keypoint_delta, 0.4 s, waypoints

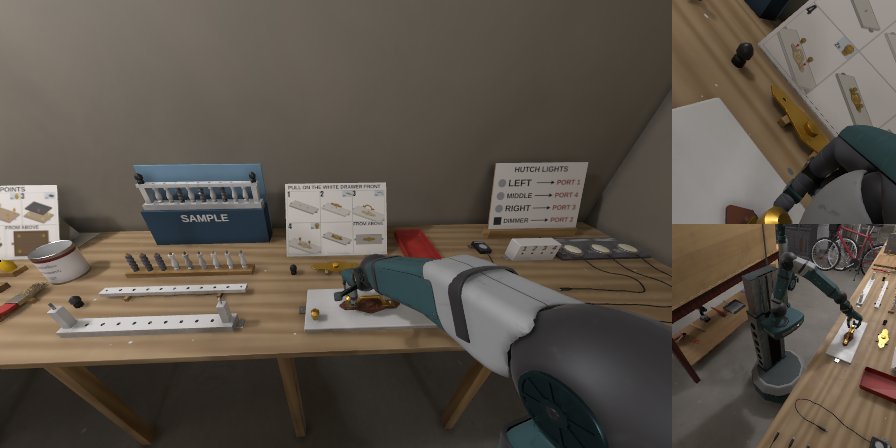R 42 547 469, 0 100 0, -27 0 96, 16, tips 17 26 124, 15 69 125, 7 44 67. Base. Head 12 31. Camera 1451, 0 52 86, 100 0 0

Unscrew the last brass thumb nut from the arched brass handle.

R500500500496500515504500485t497515497i502485497m500500501 B500500500 E500501
